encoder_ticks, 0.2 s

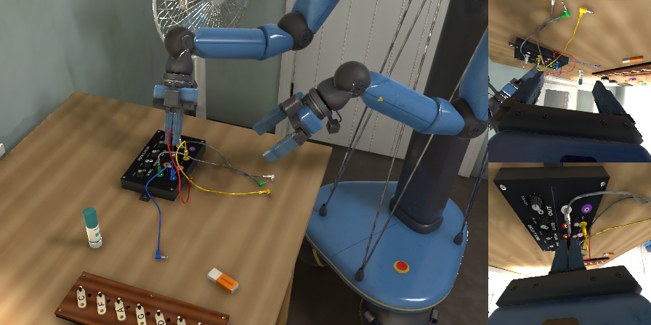R joints 3 30 73 27 -83 -52, 690 -149 79, 35 43 -83, -77 64 1, 7. L joints -21 0 119 -2 -68 -2, 555 35 146, 74 -26 -62, 37 93 5, 94. Torso joints 578. Camera 1107 792 867, -42 -64 -64, -85 53 3
2084,2393,2879,2353,1106,1459,7,1804,2050,3406,2030,1279,2030,94,578

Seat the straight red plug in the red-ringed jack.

2082,2396,2865,2348,1114,1455,0,1804,2050,3405,2030,1279,2030,94,578
